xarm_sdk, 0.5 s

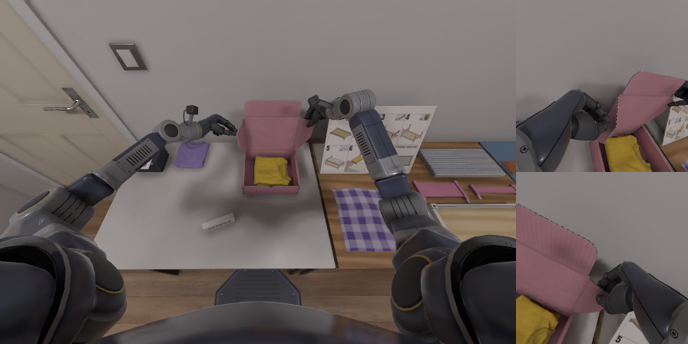R 654 -198 1010, 11 24 -96, 99 0 11, 0, tips 13 42 123, 23 55 125, 5 55 124, -10 43 56, -22 42 51. L 614 95 1002, 0 -82 -58, -100 0 0, 0, tips 15 -43 124, 24 -52 125, 6 -52 125, -10 -40 65, -21 -39 59. Base. Head 0 56. Camera 106 0 1487, 56 0 -83, 0 -100 0
right.set_servo_cartesian([653.6, -197.9, 1009.5, 173.5, -13.9, 91.3])
right.set_gripper_position(0)
right.move_thumb(13.2, 42.4, 123.3)
right.move_index(23.1, 54.5, 125.1)
right.move_middle(4.5, 54.5, 123.9)
right.move_ring(-9.8, 43.2, 56.1)
right.move_little(-21.7, 42.0, 50.6)
left.set_servo_cartesian([613.7, 95.4, 1002.4, -179.8, -54.9, -89.9])
left.set_gripper_position(0)
left.move_thumb(15.1, -43.4, 123.9)
left.move_index(23.6, -51.5, 125.1)
left.move_middle(6.1, -51.7, 124.8)
left.move_ring(-9.8, -40.2, 64.9)
left.move_little(-21.0, -39.0, 58.6)
base.move(0.0, 0.0, 0.0)
head.move(0.0, 56.0)

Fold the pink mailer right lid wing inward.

right.set_servo_cartesian([653.3, -197.9, 1009.8, 173.5, -14.0, 91.3])
right.move_thumb(20.2, 67.4, 111.3)
right.move_index(20.7, 40.4, 118.3)
right.move_middle(5.2, 43.1, 117.8)
right.move_ring(-10.0, 43.0, 56.0)
right.move_little(-21.0, 41.2, 51.2)
left.set_servo_cartesian([613.9, 93.1, 999.7, -179.9, -55.4, -90.3])
left.set_gripper_position(2)
left.move_thumb(15.0, -46.4, 123.5)
left.move_index(22.8, -50.1, 124.8)
left.move_middle(5.8, -50.2, 124.5)
left.move_ring(-9.7, -41.1, 59.9)
left.move_little(-20.6, -40.1, 54.7)
base.move(0.0, 0.1, 0.0)
